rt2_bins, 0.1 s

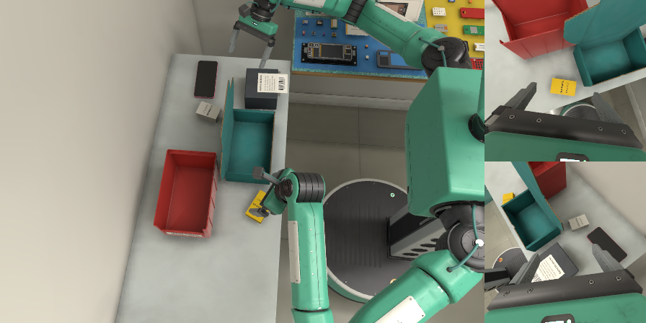R 625 -307 196, 27 53 -81, 90 -44 2, 103. L 524 122 167, 40 -19 -89, -44 -90 0, 110. Base. Camera 520 454 1151, 7 -39 -92, -99 -12 -3

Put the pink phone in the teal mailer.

0 128 128 128 128 128 128 16 128 128 128 128 128 128 0 129 122 129
